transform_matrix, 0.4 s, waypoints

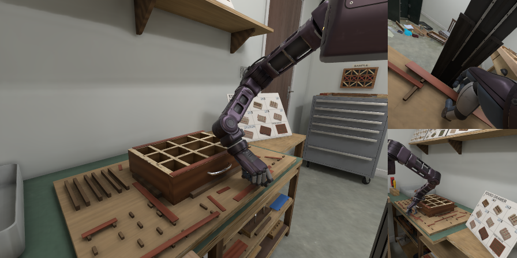R 237 -52 21, -3 -16 -99, -98 18 0, 18, tips 14 18 91, 14 61 92, 5 36 62, -8 34 56, -18 33 50. Base. Camera 106 458 322, 57 -78 -25, -81 -59 0
matrix: -0.177 -0.984 -0.034 0.237 -0.970 0.180 -0.164 -0.052 0.168 0.004 -0.986 0.021; gripper: 0.018; thumb: 0.014 0.018 0.091; index: 0.014 0.061 0.092; middle: 0.005 0.036 0.062; ring: -0.008 0.034 0.056; little: -0.018 0.033 0.050
base: 0.000 0.000 0.000

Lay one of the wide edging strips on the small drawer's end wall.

matrix: -0.178 -0.984 -0.026 0.237 -0.969 0.180 -0.172 -0.052 0.174 -0.005 -0.985 0.021; gripper: 0.013; thumb: 0.015 0.023 0.091; index: 0.015 0.055 0.092; middle: 0.005 0.036 0.061; ring: -0.008 0.034 0.055
